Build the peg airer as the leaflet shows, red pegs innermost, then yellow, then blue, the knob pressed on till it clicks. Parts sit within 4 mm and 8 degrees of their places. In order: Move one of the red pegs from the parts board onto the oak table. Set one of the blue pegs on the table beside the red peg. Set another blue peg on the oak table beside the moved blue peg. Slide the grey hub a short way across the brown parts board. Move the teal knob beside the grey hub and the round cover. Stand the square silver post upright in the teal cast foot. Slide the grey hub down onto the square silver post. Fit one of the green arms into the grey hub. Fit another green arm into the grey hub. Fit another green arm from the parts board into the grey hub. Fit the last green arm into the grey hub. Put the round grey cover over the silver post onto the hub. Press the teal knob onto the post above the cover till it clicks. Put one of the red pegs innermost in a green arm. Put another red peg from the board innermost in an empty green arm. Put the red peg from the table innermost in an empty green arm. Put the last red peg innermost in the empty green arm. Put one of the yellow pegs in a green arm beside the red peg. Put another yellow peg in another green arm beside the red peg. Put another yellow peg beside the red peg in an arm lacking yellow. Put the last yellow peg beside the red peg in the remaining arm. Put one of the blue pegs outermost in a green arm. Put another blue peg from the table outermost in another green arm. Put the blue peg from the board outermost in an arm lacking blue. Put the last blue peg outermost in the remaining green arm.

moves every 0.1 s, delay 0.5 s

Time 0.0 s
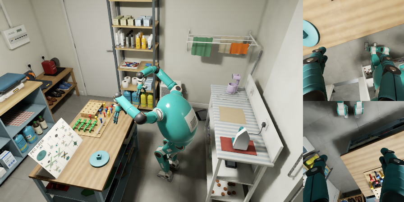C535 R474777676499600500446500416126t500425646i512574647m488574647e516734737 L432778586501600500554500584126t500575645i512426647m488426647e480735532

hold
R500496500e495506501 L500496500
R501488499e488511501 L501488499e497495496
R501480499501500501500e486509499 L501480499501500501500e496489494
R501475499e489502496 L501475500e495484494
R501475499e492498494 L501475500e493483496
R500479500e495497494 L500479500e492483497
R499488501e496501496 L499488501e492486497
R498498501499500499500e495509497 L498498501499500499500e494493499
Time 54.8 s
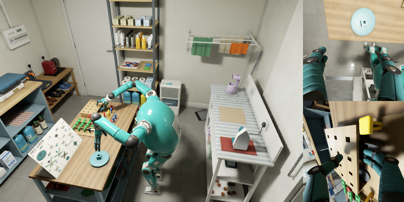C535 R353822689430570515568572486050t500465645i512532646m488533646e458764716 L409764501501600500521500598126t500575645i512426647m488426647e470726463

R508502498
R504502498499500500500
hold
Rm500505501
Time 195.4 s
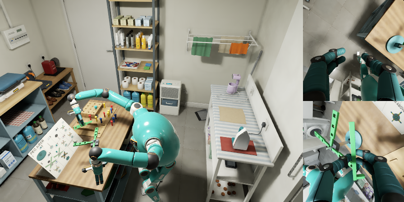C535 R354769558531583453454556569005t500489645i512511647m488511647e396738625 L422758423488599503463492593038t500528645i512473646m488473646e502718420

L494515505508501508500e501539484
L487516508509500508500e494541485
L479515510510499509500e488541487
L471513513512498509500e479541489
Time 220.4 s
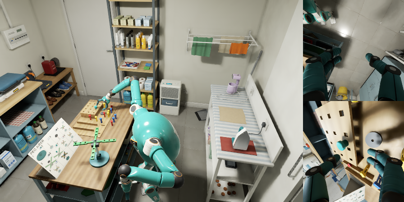C535 R360813676434575495573562473066t500458646i512542647m488542647e460729668 L464786412500600500513500401059t500539645i512463646m488463646e536749412

R500503501490530488500
R499504501490529487500
R499504501490529487500
R500505501490529488500
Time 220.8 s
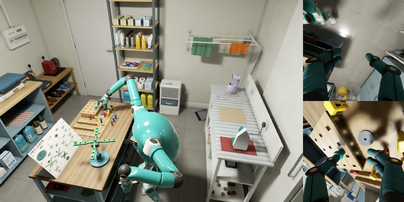C535 R360815676448585507565544438066t500458646i512542647m488541647e450721661 L464786412500600500513500401059t500539645i512463646m488463646e536749412

R500505502490529488500e487525510
R500504502490528488500
R500504501491525489500e493541520
R500503501492522490500e500558527
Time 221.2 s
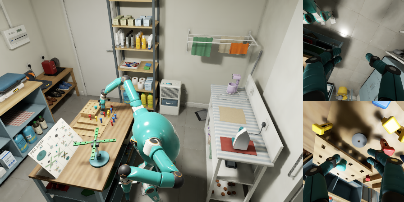C535 R360817676469595511538523410066t500458646i512542647m488541647e441721657 L464786412500600500513500401059t500539645i512463646m488463646e536749412

R500503502494518492500e501560523
hold
R500501499500502499500
hold
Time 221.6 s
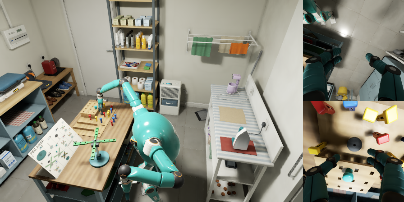C535 R361819677490599505500505400066t500458646i512542647m488541647e435731661 L464786412500600500513500401059t500539645i512463646m488463646e536749412

hold
Rt500499500i500501500m500501500
Rt500491502i500508502m500508502
R500500500t500481502i500519502m500515502
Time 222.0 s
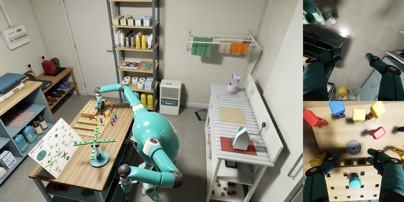C535 R361820677499600498479498402066t500458646i512542647m488541647e435751669 L464786413500600500513500401059t500539645i512463646m488463646e536749412

Rt500472500i500528500m500527500
Rt500476498i500521499m500525498
Ri500516498m500518498
Ri500507498
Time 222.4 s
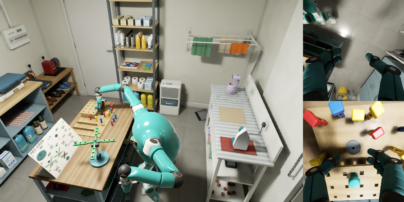C535 R361820677499600498479498402067t500458646i512542647m488542647e435751669 L464786413500600500513500401059t500539645i512463646m488463646e536749412

Rt500496499
Rm500501500
R500503500500498500500t500509500i500493500m500492500
R501510500500493500500t500513500i500488500m500488500
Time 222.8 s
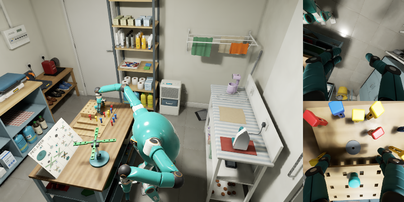C535 R361820677499600498480498402122t500430647i512568648m488569648e435751669 L464786412500600500513500401059t500539645i512463646m488463646e536749412

R502516499500490500500i500488500e501514504
R502518499500489500500t500508499i500489499m500490499e501515504
R501515500500490500500t500507500i500489500m500489500e499510502
R500507500t500506500i500489500m500489500e499506501
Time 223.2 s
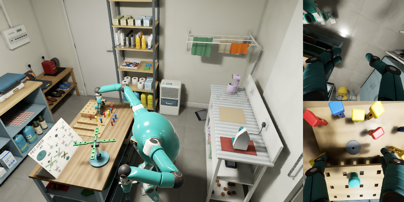C535 R361820677499600499480498402126t500424645i512573647m488574647e435751669 L464786412500600500513500401059t500539645i512463646m488463646e536749412

Rt500506500i500488500m500488500e500501500
Rt500507500i500488497m500489498
Rt500507500i500488492m500489494
Rt500508500i500491491m500488489
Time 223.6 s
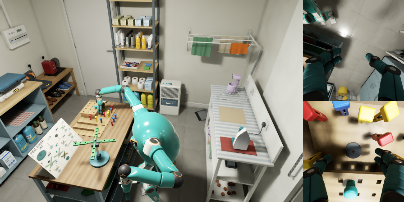C535 R361826677500600499494499400103t500439645i512558647m488559647e435755670 L464786413500600500513500401059t500539645i512463646m488463646e536749412

Rt500508498m500494493
Rt500509494i500498495m500496494
Rt500509491i500499497
Rt500507495i500499500m500500499
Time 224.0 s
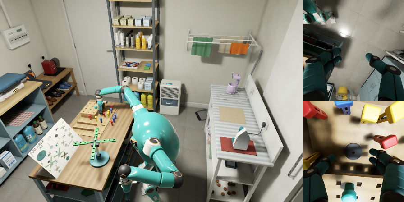C535 R361827677500600499497499400080t500447646i512544645m488545646e435756670 L464786412500600500513500401059t500539645i512463646m488463646e536749411

Rt500504501i500496499m500497499
R500506500t500500499i500500499m500500499
R500519500t500502498i500500499
R500526500t500504497i500498499m500498499
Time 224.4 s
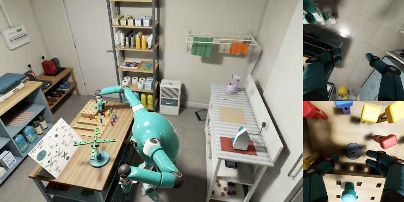C535 R361827677500600499497499400061t500457642i512536636m488536637e435756670 L464786412500600500513500401059t500539645i512463646m488463646e536749412

R500523500t500501496i500501500m500501500
R500514500
hold
R500502500
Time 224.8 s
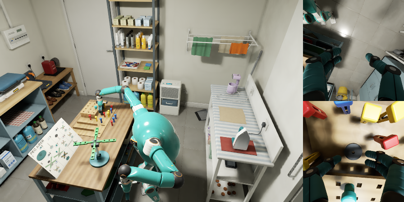C535 R361829677499600499497499400055t500462639i512534635m488534635e435757670 L464786412500600500513500401059t500539645i512463646m488463646e536749412

Rt500499500
hold
hold
R500503500t500504496i500495496m500495496
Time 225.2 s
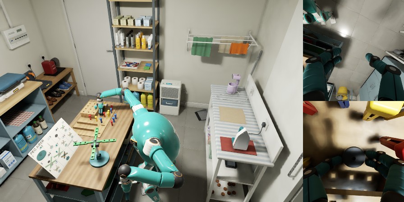C535 R361837677499600499497499400053t500465634i512535635m488535635e435763670 L464786412500600500513500401059t500539645i512463646m488463646e536749412

R500504500t500505496
R500504500
Rt500500501i500501500m500501500
Rt500500503i500500501m500500501
hold
Rt500501501i500498499m500498499
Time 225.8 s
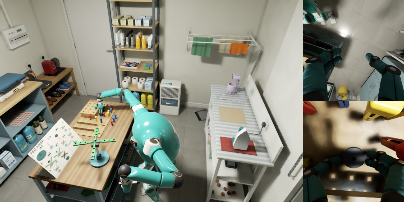C535 R361837677499600499497499400053t500464633i512534634m488534634e434764670 L464786412500600500513500401059t500539645i512463646m488463646e536749412

hold
hold
Rt500501500i500499499m500499499
hold
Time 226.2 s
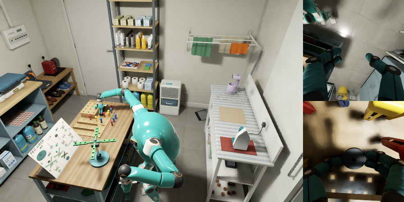C535 R361838677499600499497499400049t500466631i512532632m488532632e434764671 L464786412500600500513500401059t500539645i512463646m488463646e536749412

Rt500502499
hold
hold
hold
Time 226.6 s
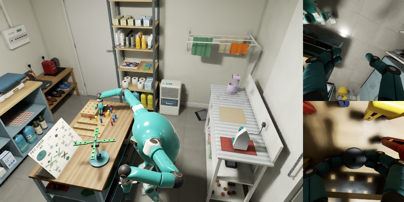C535 R361838677499600499497499400048t500466631i512531631m488532631e434764671 L464786412500600500513500401059t500539645i512463646m488463646e536749412

Re497490498
Re494484496
Re494485496
Re496490497
Re496490497
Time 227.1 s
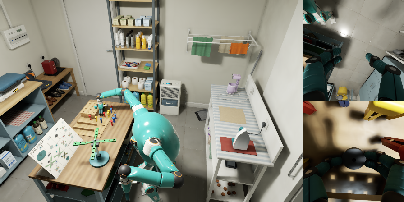C535 R361838677499600499497499400048t500467631i512532631m488532631e434764671 L464786412500600500513500401059t500539645i512463646m488463646e536749412

hold
Re496492497
hold
Re497495498
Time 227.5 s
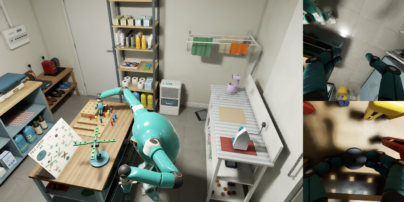C535 R361838677500600499497499400048t500467630i512532631m488532631e433759669 L464786412500600500513500401059t500539645i512463646m488463646e536749411

R500500500e496493497
Re497493497
hold
Re498496498
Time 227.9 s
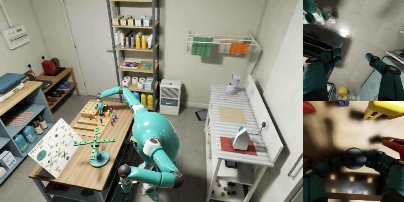C535 R361838677500600499497499400048t500467630i512532631m488532631e431755668 L464786412500600500513500401059t500539645i512463646m488463646e536749412

hold
Re498496498
hold
Re497495497
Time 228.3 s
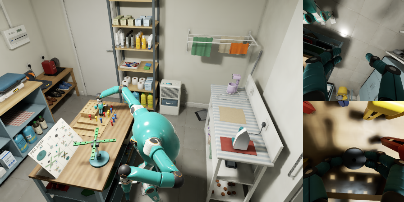C535 R361838677499600499497499400048t500467630i512532631m488532631e430753667 L464786412500600500513500401059t500539645i512463646m488463646e536749412

hold
hold
Re498497498
hold
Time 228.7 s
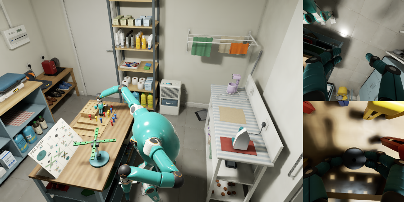C535 R361838677499600499497499400048t500467630i512532631m488532631e430751666 L464786412500600500513500401059t500539645i512463646m488463646e536749412

Re497494496
hold
R499497500
R501496501
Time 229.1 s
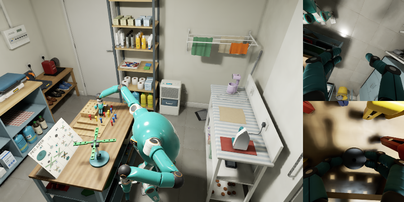C535 R361838677499600499496499400048t500467630i512532631m488532631e429750666 L464786412500600500513500401059t500539645i512463646m488463646e536749412

R500493500
R500492500
R500488500
R500482500
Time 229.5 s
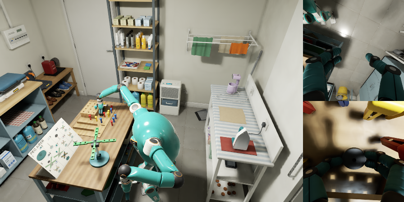C535 R361838677499600498497498400048t500467631i512532631m488532631e428748664 L464786412500600500513500401059t500539645i512463646m488463646e536749412

R500469499
R499456499
R500451491500499500500
R502456479500497499500
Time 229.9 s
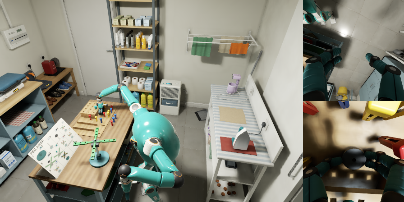C535 R361836677499600498496498400048t500467631i512532631m488532631e429747665 L464786412500600500513500401059t500539645i512463646m488463646e536749412

R504467465500496499500
R505478455500495500500
R506484451500494500500
R506485450499494499500
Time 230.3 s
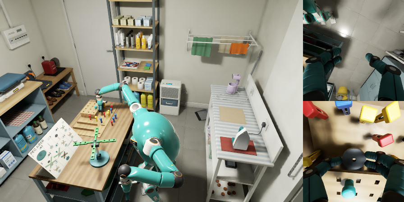C535 R361823677499600498497498400048t500467631i512532631m488532631e433745666 L464786413500600500513500401059t500539645i512463646m488463646e536749412

R506485449499494499500
R506485449500494500500
R505485450500494500500
R505485450499494499500
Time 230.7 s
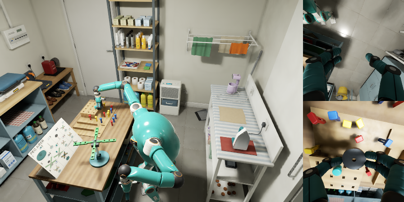C535 R363808663499600499502499400048t500467631i512532631m488532631e437742667 L464786412500600500513500401059t500539645i512463646m488463646e536749412

R506485449499494499500
R506485450499494500500e482494487
R506485449500493500500
R506484449500494500500
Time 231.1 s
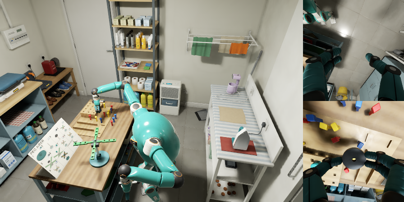C535 R365801641499600499511499401048t500467631i512532631m488532631e436741667 L464786412500600500513500401059t500539645i512463646m488463646e536749412

R506486449499494499500
R505485450499494500500
R506485450500494500500
R506485450500494500500
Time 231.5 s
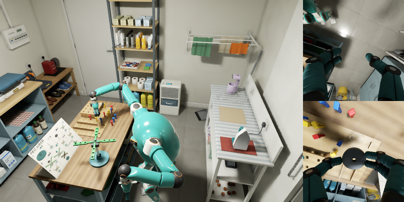C535 R367795620500600499520499402048t500467631i512532631m488532631e429740663 L464786412500600500513500401059t500539645i512463646m488463646e536749412

R506485450499494500500
R506486450499494500500e478488467
R505485450500494500500e479486463
R505485449500494500500e481486461
